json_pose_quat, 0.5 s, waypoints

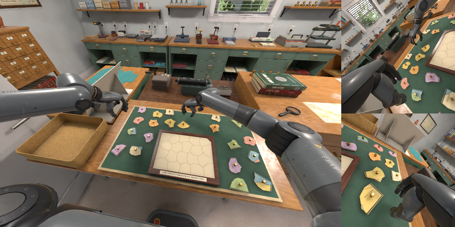R 693 -20 890, 0 1 -100, 50 87 1, 37, tips 17 20 123, 26 73 125, 6 73 125, -13 40 67. L 495 325 1044, 0 1 -100, -91 41 0, 37, tips 17 -20 124, 26 -74 125, 6 -73 124, -13 -40 67. Base. Camera 131 13 1442, 70 11 -71, 15 -99 0
{"right": {"position": [0.693, -0.020, 0.890], "rotation": [0.000, -0.259, -0.966, -0.004], "gripper": 0.037, "thumb": [0.017, 0.020, 0.123], "index": [0.026, 0.073, 0.125], "middle": [0.006, 0.073, 0.125], "ring": [-0.013, 0.040, 0.067]}, "left": {"position": [0.495, 0.325, 1.044], "rotation": [0.004, -0.544, 0.839, 0.004], "gripper": 0.037, "thumb": [0.017, -0.020, 0.124], "index": [0.026, -0.074, 0.125], "middle": [0.006, -0.073, 0.124], "ring": [-0.013, -0.040, 0.067]}, "base": [0.000, 0.000, 0.000]}

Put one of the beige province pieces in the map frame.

{"right": {"position": [0.668, -0.011, 0.896], "gripper": 0.027, "thumb": [0.017, 0.027, 0.123], "index": [0.026, 0.067, 0.125], "middle": [0.006, 0.068, 0.124], "ring": [-0.013, 0.040, 0.066]}, "left": {"thumb": [0.017, -0.019, 0.124], "middle": [0.006, -0.073, 0.125]}}
